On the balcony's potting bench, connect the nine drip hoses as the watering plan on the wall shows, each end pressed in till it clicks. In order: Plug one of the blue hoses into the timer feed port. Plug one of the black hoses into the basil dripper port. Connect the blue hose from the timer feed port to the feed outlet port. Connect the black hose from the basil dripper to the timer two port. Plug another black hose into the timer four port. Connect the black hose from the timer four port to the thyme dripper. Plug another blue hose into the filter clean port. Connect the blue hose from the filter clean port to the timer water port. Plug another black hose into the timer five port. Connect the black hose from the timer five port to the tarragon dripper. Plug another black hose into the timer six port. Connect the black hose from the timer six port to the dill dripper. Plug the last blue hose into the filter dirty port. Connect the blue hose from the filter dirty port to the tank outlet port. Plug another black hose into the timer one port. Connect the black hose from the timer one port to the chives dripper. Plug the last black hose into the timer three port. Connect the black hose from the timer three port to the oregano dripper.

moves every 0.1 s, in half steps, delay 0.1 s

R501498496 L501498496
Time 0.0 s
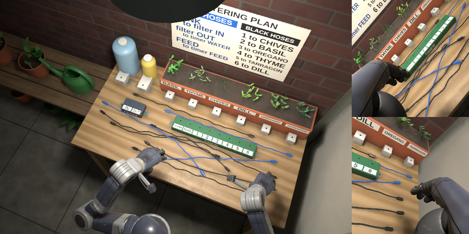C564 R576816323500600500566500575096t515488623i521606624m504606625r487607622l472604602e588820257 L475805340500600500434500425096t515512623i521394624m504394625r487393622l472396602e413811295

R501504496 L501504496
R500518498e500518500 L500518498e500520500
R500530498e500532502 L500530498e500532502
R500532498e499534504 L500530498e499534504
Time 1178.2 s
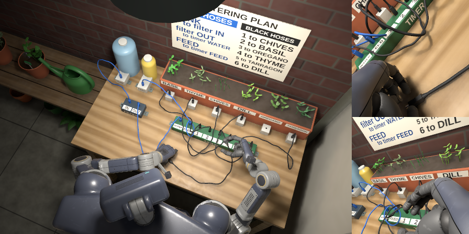C564 R548815366419551529535502594029t515525624i524568625m506568625r490540566l478539560e559853288 L487873369500600500432500427010t517471606i518435607m506457574r490460566l478461559e392842351

L498518498
L500510498
hold
hold
Lt500496501i500503501
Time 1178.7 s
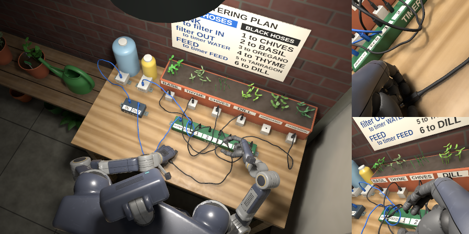C564 R548815366419551529535502594029t515525624i524568625m506568625r490540566l478539560e559853288 L487876369500600500431501427010t517471606i518436607m506457574r490460566l478461559e391842349

Li500504501
L498502498
Lt500497500i500505500
Li501505500
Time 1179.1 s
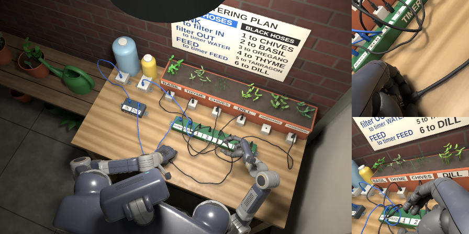C564 R548815366419551529535502594029t515525624i524568625m506568625r490540566l478539560e559853288 L487876369501600500431501427005t517468607i518439608m506457574r490460566l478461559e391842349

Lt500499500i500502500
Lt500500499i500501499r500500499
Lt501498498i501502498m500500497r500500497l501500497
hold
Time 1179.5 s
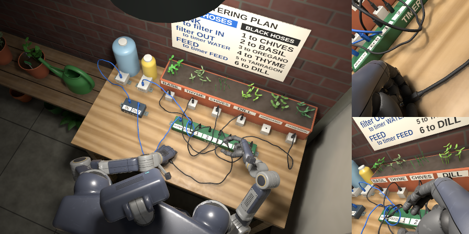C564 R548815366419551529535502594029t515525624i524568625m506568625r490540566l478539560e559853288 L487876369501600500431501427003t517467606i518441607m506457574r490460566l478461559e391842349

Lt501497499i501504500m500500497r500500497
Li500503500m500500497r500500497l501500498
hold
Lt500497499i500504499m500500497r500500497l500500498
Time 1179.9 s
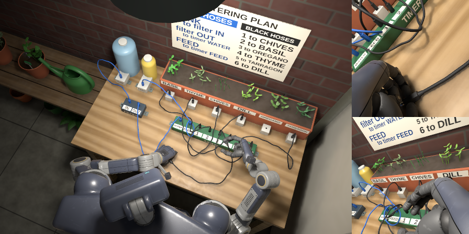C564 R548815366419551529535502594029t515525624i524568625m506568625r490540566l478539560e559853288 L487876369501600501431501427003t518466606i519441607m506456570r490460562l479461556e391842349

L498498498t500496499m500500497l500499498
R494500501 L502480498498500500500t500494498i501506498m500500497r500499497l500499498
R488502502 L508454499497498495500t501494497m500500497l500499498
R486502502 L524430502492494487500t501493497i501507497m500500497r500499498l500499498e531502521
